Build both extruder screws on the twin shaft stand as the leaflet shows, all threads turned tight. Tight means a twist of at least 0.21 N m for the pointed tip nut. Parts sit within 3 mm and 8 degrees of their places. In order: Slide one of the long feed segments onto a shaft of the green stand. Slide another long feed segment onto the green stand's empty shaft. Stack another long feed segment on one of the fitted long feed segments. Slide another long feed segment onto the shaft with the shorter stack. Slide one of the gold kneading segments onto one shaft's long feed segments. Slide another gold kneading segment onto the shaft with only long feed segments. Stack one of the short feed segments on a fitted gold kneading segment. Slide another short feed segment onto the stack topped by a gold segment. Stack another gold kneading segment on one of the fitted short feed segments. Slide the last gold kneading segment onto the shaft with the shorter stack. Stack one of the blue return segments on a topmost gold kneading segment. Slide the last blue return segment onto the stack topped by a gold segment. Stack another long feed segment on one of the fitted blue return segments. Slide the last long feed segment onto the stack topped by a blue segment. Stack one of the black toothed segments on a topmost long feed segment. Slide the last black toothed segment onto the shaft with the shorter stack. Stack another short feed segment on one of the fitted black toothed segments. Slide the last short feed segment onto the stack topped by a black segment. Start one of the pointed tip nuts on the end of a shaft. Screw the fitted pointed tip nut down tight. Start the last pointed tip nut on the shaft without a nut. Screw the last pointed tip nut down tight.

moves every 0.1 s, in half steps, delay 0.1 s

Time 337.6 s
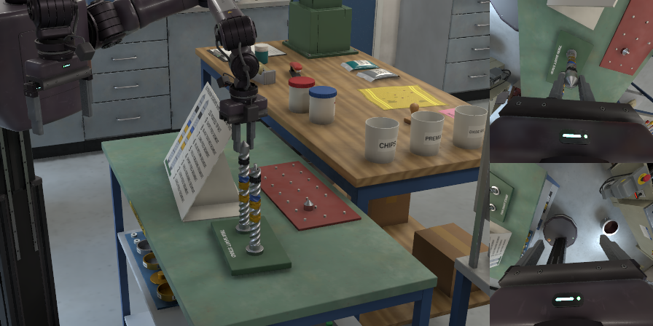C523 R414616568500600500443500418110e338541560 L498667662500600500590500543027e475578729

L494500498500610500500
L494500498500610500500e499484492
L492500497500612500500
L492500497500612500500
L492500497500610500500e500486490
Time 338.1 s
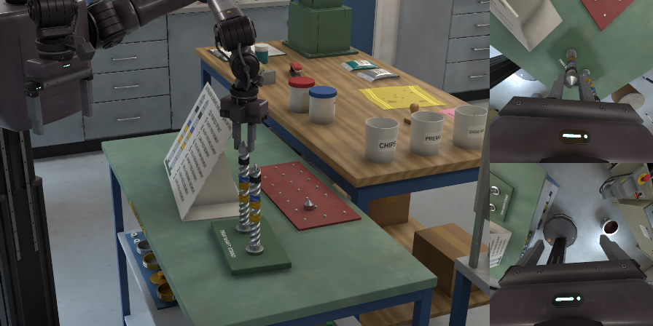C523 R414616568500600500443500418110e338541560 L498667662500600500582500443027e474575728

L491500499500610500500e499488492
L491500499500612500500e502502497
L491500499500612500500
L490500500500612500500
L490500500500612500500e502502497
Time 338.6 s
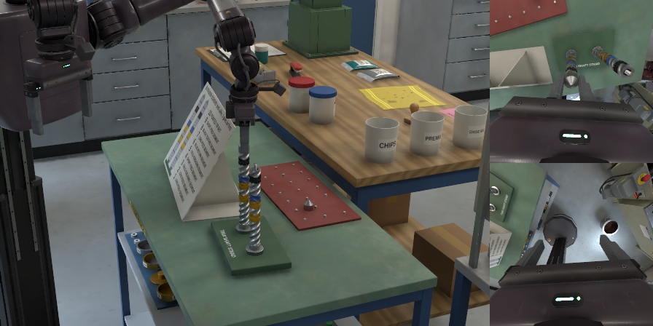C523 R414616568500600500443500418110e337541560 L498668662500600500493500400027e474573728

L493500500502612501500e503504495
L497500498499612502500
L497500498499612502500
L495500497500612500500e503502495
L495500497502612501500
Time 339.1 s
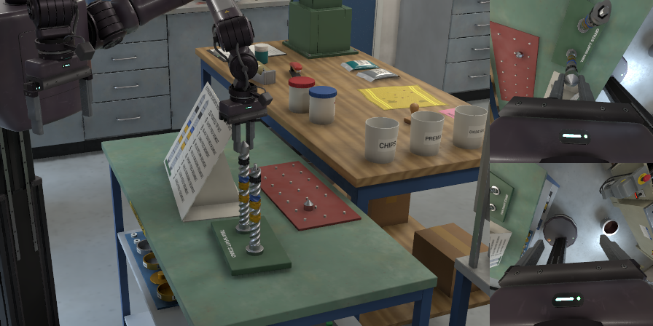C523 R414616568500600500443500418110e338541560 L498668662501600500411500455026e474573728

L495500497502608501500
L492500497500584500500
L492500497499556502500e503510500
L492500497499544502500e504512498
L492500497500540500500
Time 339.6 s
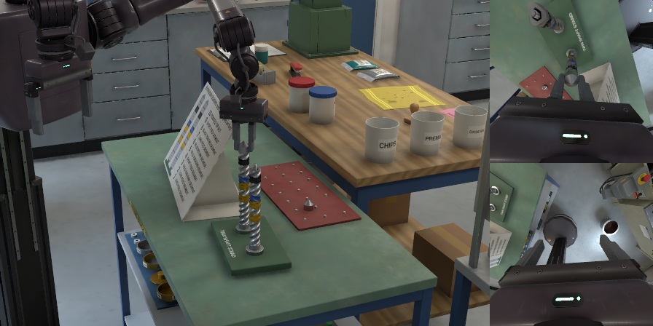C523 R414616568500600500443500418110e338541560 L498668662500600500406500533026e474574728

R496500499 L496498499500488500500
L496498499500474500500
L497498500
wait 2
L497498500500502500500
L497498500500506500500
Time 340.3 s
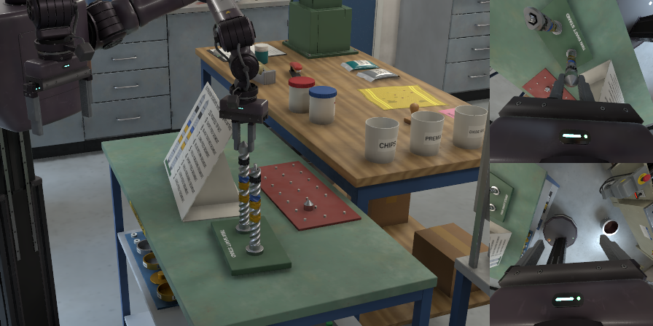C523 R414616568500600500443500418110e337542560 L498668662500600500407500537026e474575728

L497498500500512500500
L497498500500514500500
L497498500500512500500
L497498500500510500500
L497498500500510500500
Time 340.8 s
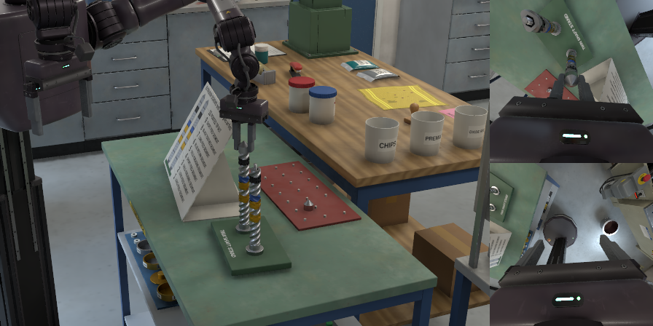C523 R414616568500600500443500418110e338542560 L498668662500600500409500542026e474575728

hold
L497498500500508500500
hold
hold
L496498499500506500510
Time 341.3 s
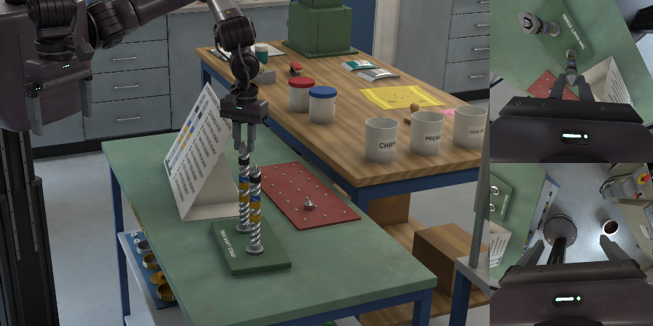C523 R414616568500600500443500418110e338542560 L498668662500600500411500545026e474574728

L496498499500506500508
hold
hold
hold
hold
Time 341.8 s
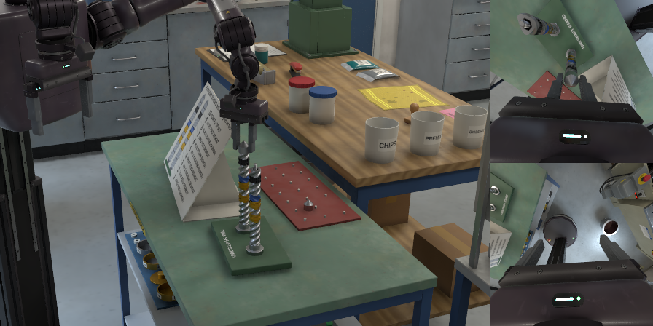C523 R414616568500600500443500418110e338542560 L498668662500600500412500547036e474574728

L499494502
L499474502e496486499
L499452502e492478501
L499444504501496498500e490478503
L501448508500492500500
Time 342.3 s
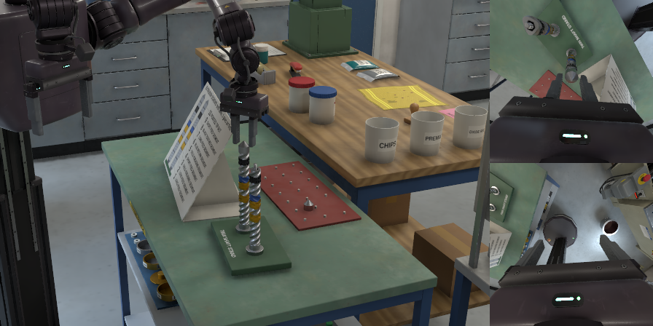C523 R414616568500600500443500418110e338541560 L498662662500600500412500548034e473572728

L511462515499484502500
L522480525499474502500
L529492532499466502500
L529498535499464502500
L529500535500464503500
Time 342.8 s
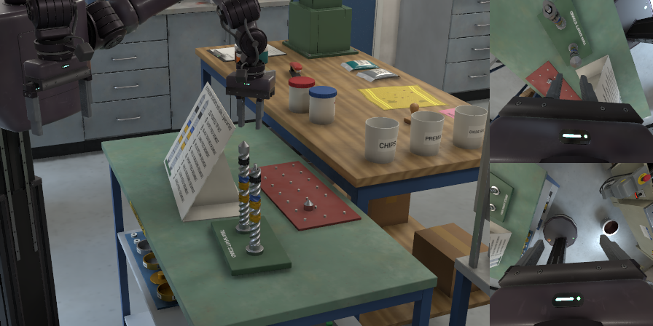C523 R413616568500600500443500418110e338542560 L503654667499600499405499530034e471571733

L529502532499464502500
L528506530499464502500
L528510530499464502500
L526514528499464502500
L526516528499464502500e503506500
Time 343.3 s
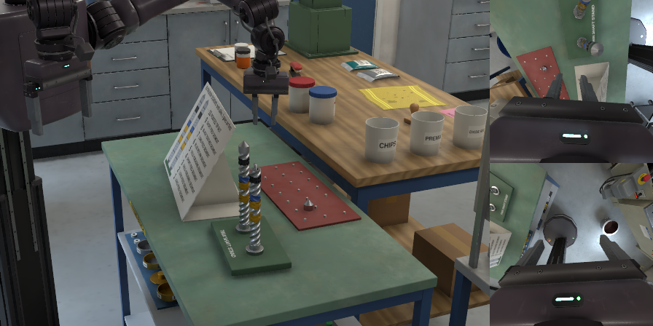C523 R414616568500600500443500418110e338542560 L512656676497600497400497495034e470575736

L526518526499464502500e502502497
L524520525499464502500e505508496
L524524525498464503500
L525526523498464503500
L524528522499464502500
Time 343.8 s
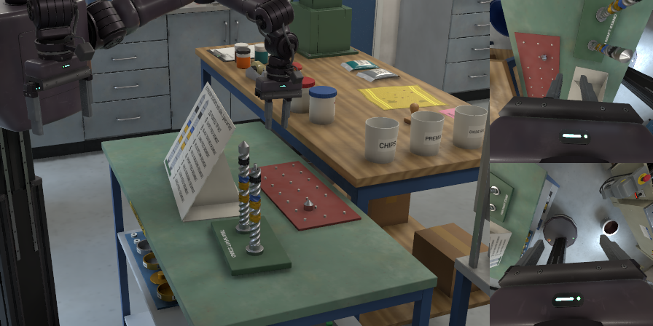C523 R414616568500600500443500418110e338541560 L520662683495600495408494462034e471578737

L522528521500464500500
L522530521500464500500
L522532521500464500500
L522536518502462501500
L520536517503464500500
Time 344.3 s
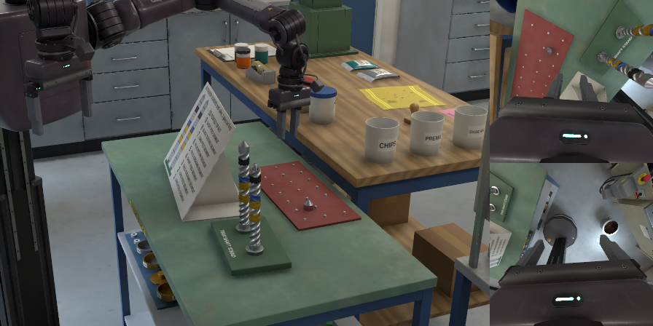C523 R414616568500600500443500418110e338541560 L527671689496600493427492432034e472582737

L521536515503464500500e511524488
L520538517503464500500
L518540515503464500500
L518540513503464500500e512526484
L515542513503464500500e512530484
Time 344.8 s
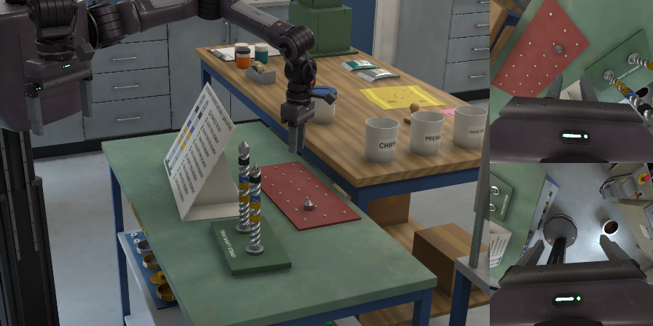C523 R414616568500600500443500418110e337541560 L534682693497600494455494411034e475588734

L515542510504464498500
L515540510504464498500
L513542509503464500500
L511542508503464500500
L511542508503464500500
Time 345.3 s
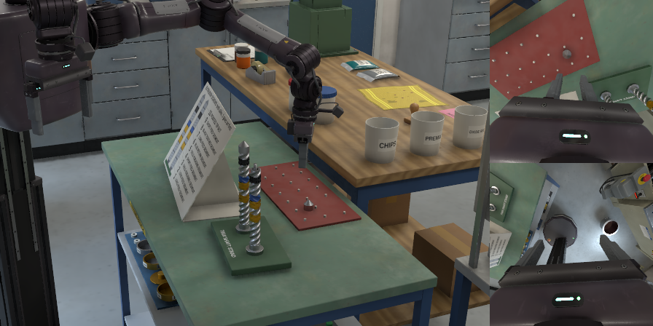C523 R414616568500600500443500418110e337542560 L539694697499600497488497401034e477595730

L511542508501464498500
L510542507501464498500
L507536505503468500500
L505530503503472500500
L502522501503480500500
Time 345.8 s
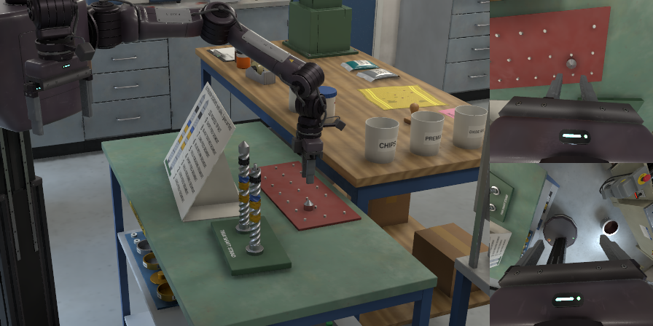C523 R414616568500600500443500418110e337542560 L542706699500600499522499402034e479602724

L500514500501486498500
hold
L496500502500498500500
hold
hold
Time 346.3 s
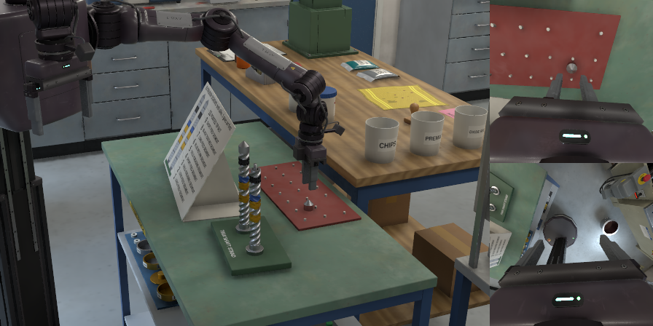C523 R414616568500600500443500418110e337542560 L543710699500600500533500406034e480605721

hold
hold
hold
L496494499
hold
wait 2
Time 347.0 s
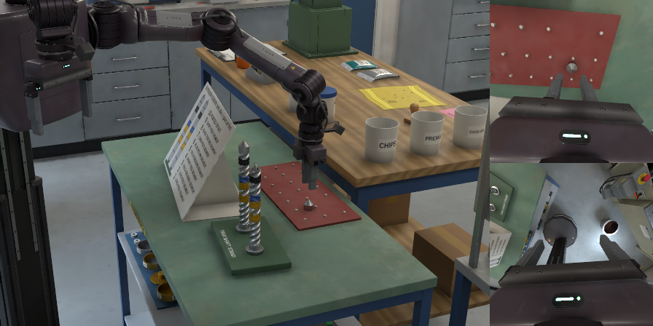C523 R414616568500600500443500418110e337542560 L543710699500600500533500406034e480605721

L498514499
L498530499
L498538499
L498538499
L496540499
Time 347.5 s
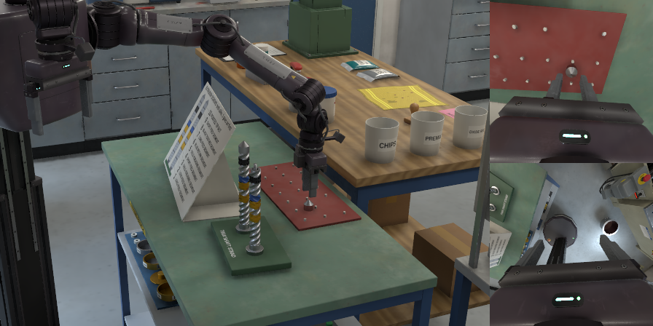C523 R414616568500600500443500418110e337542560 L543717699500600500533500406034e480609718

L498538499501502498500
L498532499
L497526498
L497514500
hold
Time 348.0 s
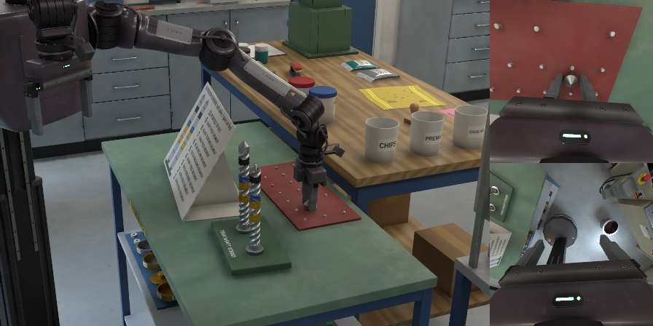C523 R414616568500600500443500418110e337542560 L544726698500600500532500405034e480616712

hold
hold
hold
L496496499500500500466
hold
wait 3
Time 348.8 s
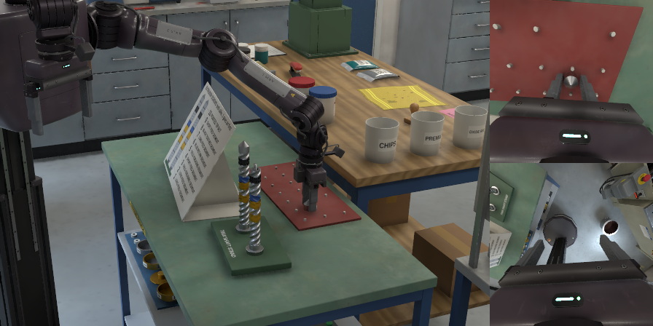C523 R414616568500600500443500418110e337542560 L544726698500600500532500405034e480617711

hold
L496494499
L496474499
L496448499
L496428499500496500500
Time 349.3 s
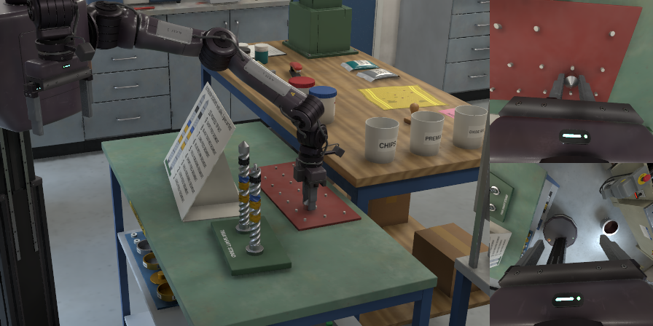C523 R414616568500600500443500418110e337542560 L544725698500600500532500405027e480615713

L492422497499492502500
L491432491499484502500
L490446486499476502500
L489452480498470503500e502478501
L489450478498466503500
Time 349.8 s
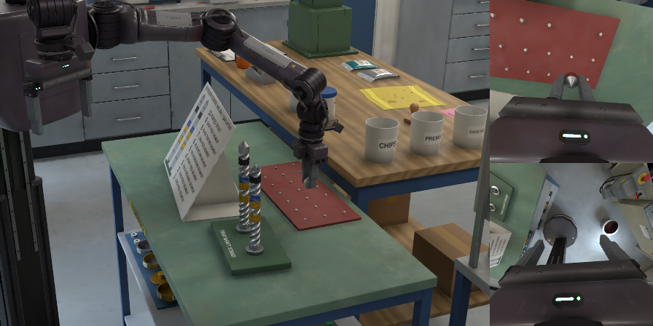C523 R414616568500600500443500418110e337542560 L543707697500600499543499410027e480605721

L487450476498464503500
L486450475499464504500
L486452475499464504500
L486454471499464502500
L485454470499464502500
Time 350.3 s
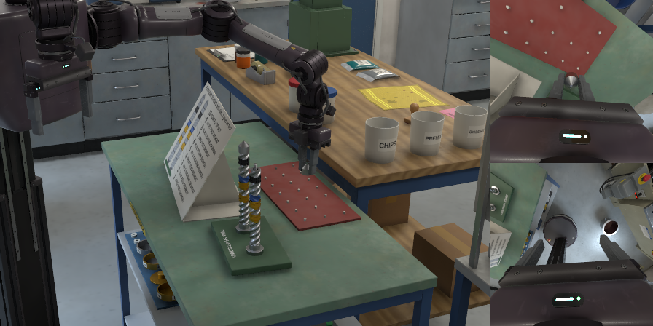C523 R414616568500600500443500418110e337541560 L540694690497600497571500429027e480599723

L483454468498464503500e502482497
L481454467498464503500e502476494
L481456467498464503500e501476491
L481458467498464503500e501476491
L480460466499464504500e501478491
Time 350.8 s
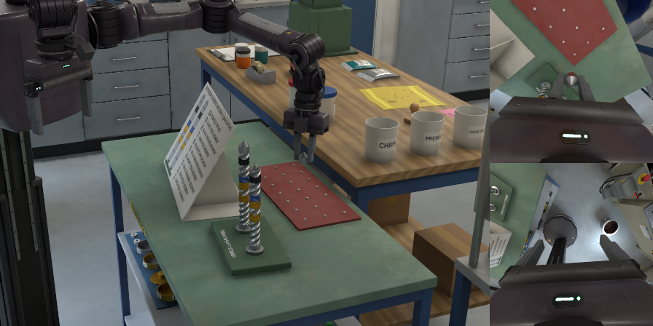C523 R414616568500600500443500418110e337542560 L537682681496600494591501458027e479594725

L479460463498464503500e503480485
L479462463498464503500e501474488
L479464463499464502500e501476488
L479464463502464501500e502478484
L478468462502464501500e503478478
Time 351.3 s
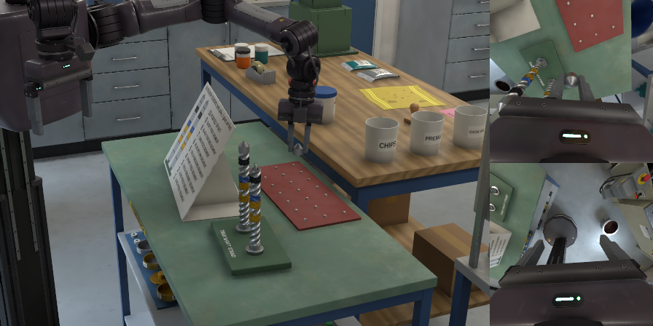C523 R414616568500600500443500418110e337541560 L532672672496600491600503491027e479587724

L478470462502464501500e502478480
L476470461502464501500e502476477
L475472463503464502500e503482475
L475474463504464501500e502480472
L474478460504464501500e502480470
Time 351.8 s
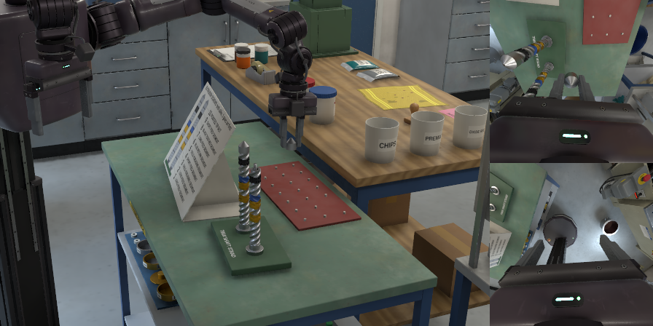C523 R414616568500600500443500418110e337542560 L527665661498600492597504526027e478581720

L474478460503464500500e503482468
L473480459502464501500e502484470
L473482459502464501500e501484467
L472486460503464500500e503488465
L472488460503464500500e502486462
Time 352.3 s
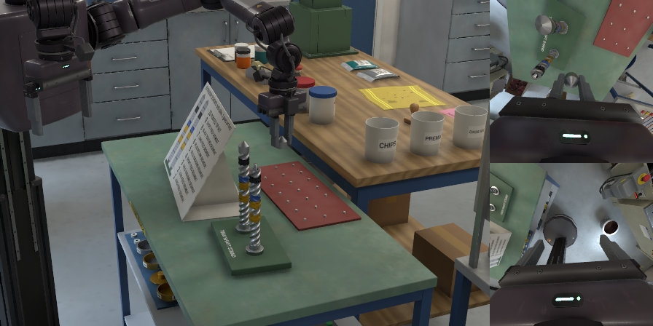C523 R414616568500600500443500418110e337542560 L520660650499600495582503557027e479576714

L472490460503464502500e500484458
L470492459503464502500e499488460
L470494459503466500500e499490460
L472496463503468500500e496486460
L476498471502472501500
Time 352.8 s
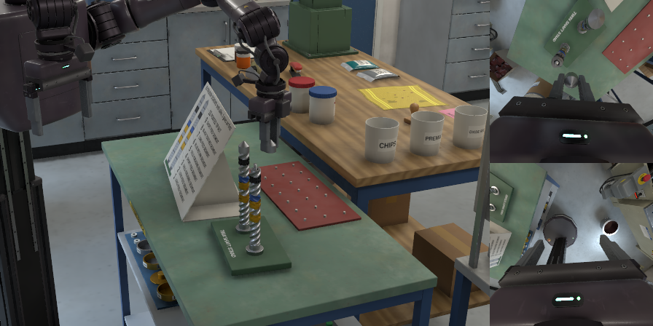C523 R414616568500600500443500418110e337541560 L513658639500600498558501581027e478572705

L481500479502480501500
L486500485500486500500
hold
L497498500500498500500
hold
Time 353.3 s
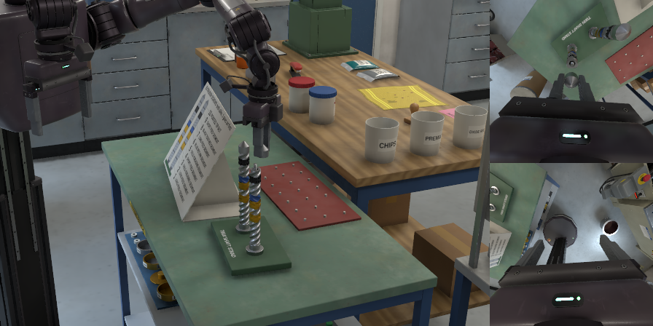C523 R413616568500600500443500418110e337542560 L509658633500600499543501590027e478572700

hold
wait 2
L496500502
L498500503
hold
hold
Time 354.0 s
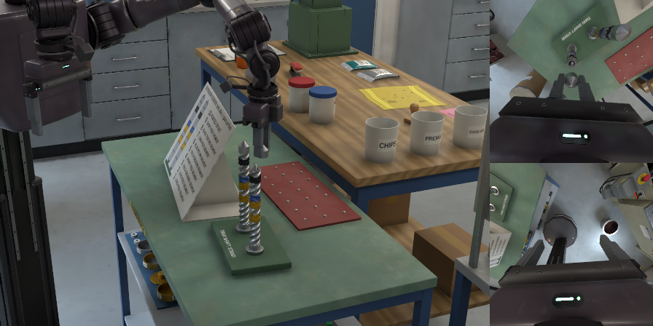C523 R413616568500600500443500418110e337542560 L509658633500600500543500590027e478572700

hold
L495498504
L490498503
L489498505
L488500506
L488502506
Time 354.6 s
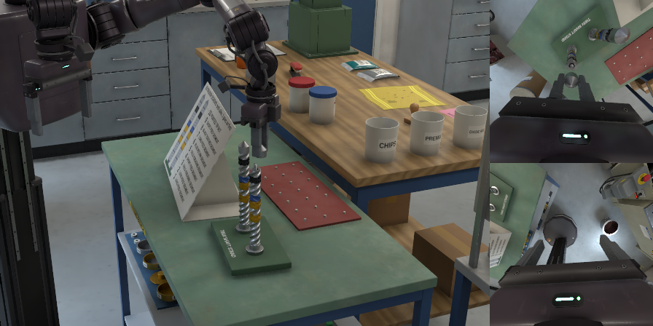C523 R413616568500600500443500418110e337542560 L507658634500600500543500590027e478572701

L489504505
L489506505
L489508505
L492508504
L493508503
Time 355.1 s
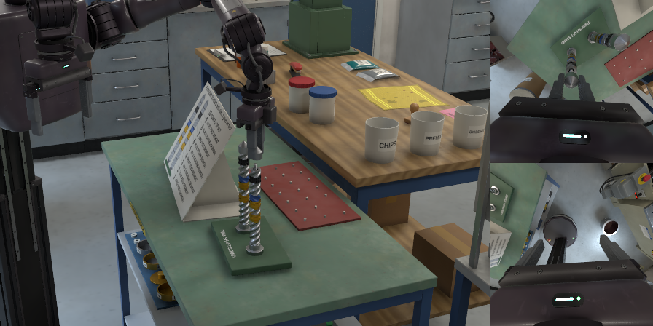C523 R414616568500600500443500418110e337542560 L505660635500600500543500590027e478573703

L495508504
L496508502
L496508502
L497508500
L499508502
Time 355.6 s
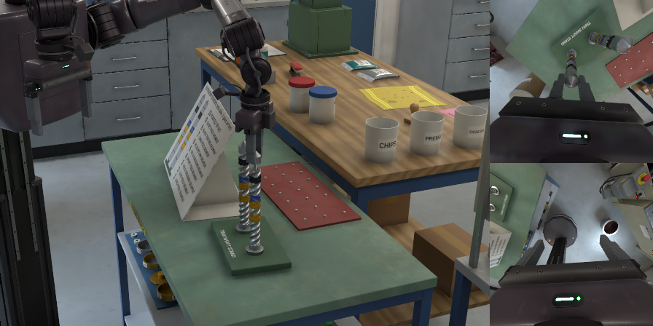C523 R414616568500600500443500418110e337542560 L504663635500600500543500590027e479574703

L499506502
L498506503
L496508502
L497508500
L497506500
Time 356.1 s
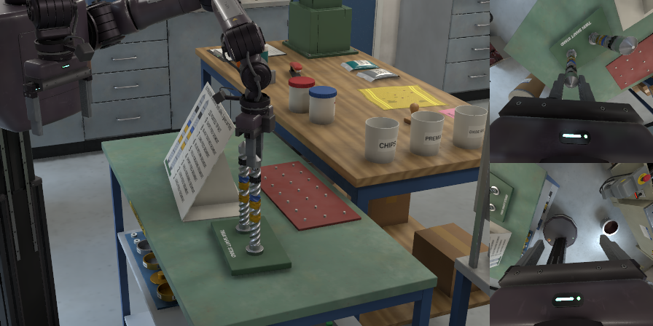C523 R413616568500600500443500418110e337542560 L504666635500600500543500590027e479575703

L499506502
hold
L499498502
hold
hold
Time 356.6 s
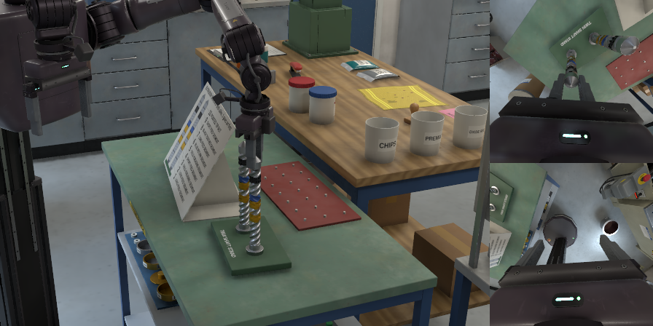C523 R413616568500600500443500418110e337542560 L504666635500600500543500590027e479576702

hold
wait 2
L499498502500544500500
L499498502500588500500
L499498502498604499500e494480488
L499498502498606499500
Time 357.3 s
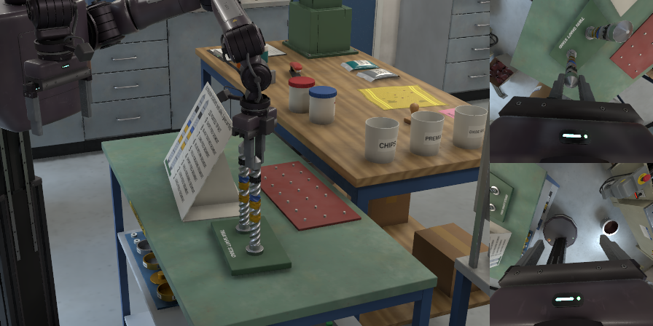C523 R413616568500600500443500418110e337542560 L505666635500600500569500572027e479575702

L497498500500604500500
L497498500500604500500
L497498500498604499500e499496492
L496498499498604499500e502504494
L496498499498604499500
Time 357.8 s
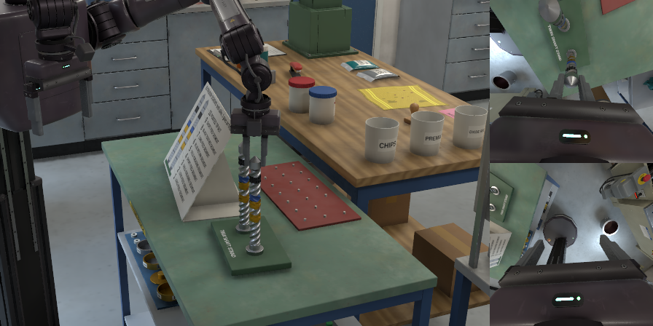C523 R414616568500600500443500418110e337541560 L505666636500600500598500481027e478570701

L494498501498606499500e502504494
L494498501501606498500
L494498501500606497500e502506494
L494498501498606499500
L494498501500604500500e503508495
